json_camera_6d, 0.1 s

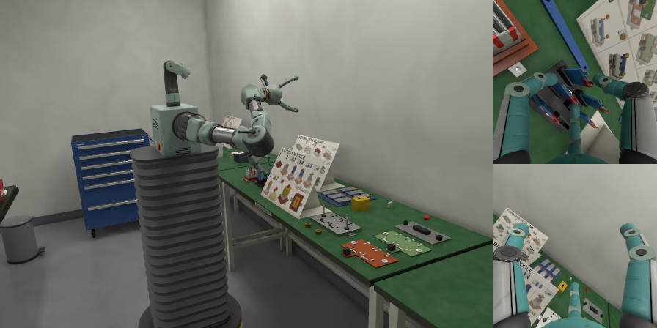R 194 -315 1695, 75 -13 65, 66 11 -74, 142, tips 0 -82 147, 71 41 147, -71 41 147. L 124 34 2354, 63 65 42, 67 -73 13, 63, tips 0 40 146, 34 -19 147, -34 -20 146. Base. Camera 1504, -6 -97 -24
{"right": {"position": [0.194, -0.315, 1.695], "rotation": [-0.025, -0.985, -0.171, 0.664, 0.112, -0.739], "gripper": 0.142, "thumb": [0.000, -0.082, 0.147], "index": [0.071, 0.041, 0.147], "middle": [-0.071, 0.041, 0.147]}, "left": {"position": [0.124, 0.034, 2.354], "rotation": [-0.389, -0.206, 0.898, 0.674, -0.728, 0.125], "gripper": 0.063, "thumb": [0.000, 0.040, 0.146], "index": [0.034, -0.019, 0.147], "middle": [-0.034, -0.020, 0.146]}, "base": [0.000, 0.000, 0.000]}

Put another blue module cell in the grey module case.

{"right": {"position": [0.194, -0.315, 1.695], "rotation": [-0.025, -0.985, -0.172, 0.664, 0.112, -0.740], "gripper": 0.142, "thumb": [0.000, -0.082, 0.147], "index": [0.071, 0.041, 0.147], "middle": [-0.071, 0.041, 0.147]}, "left": {"position": [0.124, 0.033, 2.354], "rotation": [-0.390, -0.206, 0.898, 0.674, -0.728, 0.125], "gripper": 0.058, "thumb": [0.000, 0.040, 0.147], "index": [0.031, -0.018, 0.147], "middle": [-0.031, -0.018, 0.147]}, "base": [0.000, 0.000, 0.000]}
